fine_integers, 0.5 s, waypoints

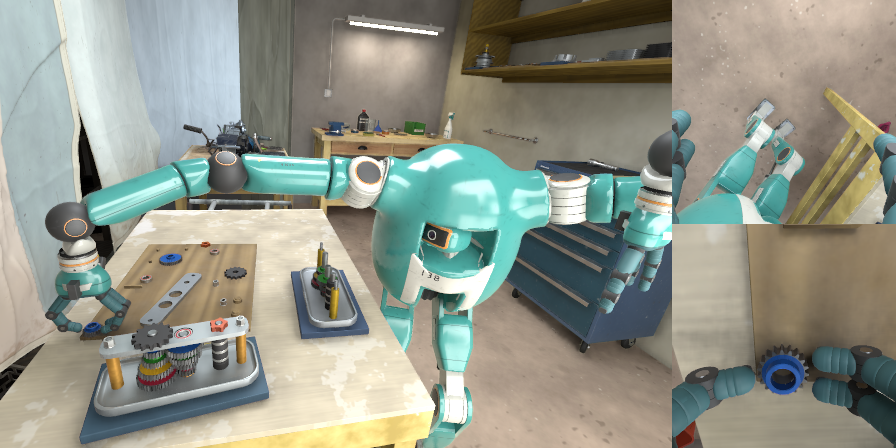R 416 -736 14, 1 0 -100, -35 94 0, 36, tips 0 -27 129, 12 26 131, -12 26 131. L 358 231 218, 0 0 -100, 69 -73 0, 126, tips 0 75 145, 12 -74 147, -12 -74 147. Base. Camera 936 -206 503, -93 -10 -36, -13 99 7
41594,-73572,1354,-5572,30853,-61,3600,0,-2721,12918,1151,2583,13086,-1152,2595,13085,35825,23068,21759,-29157,-11583,-33,12610,0,7513,14545,1152,-7407,14654,-1152,-7407,14654,0,0,0

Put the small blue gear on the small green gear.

41597,-73573,1281,-5578,30857,-73,2316,0,-2021,13018,1151,2083,13086,-1151,2095,13085,35828,23070,21754,-29154,-11583,-30,12610,0,7513,14545,1152,-7407,14654,-1152,-7407,14654,-1,-1,0
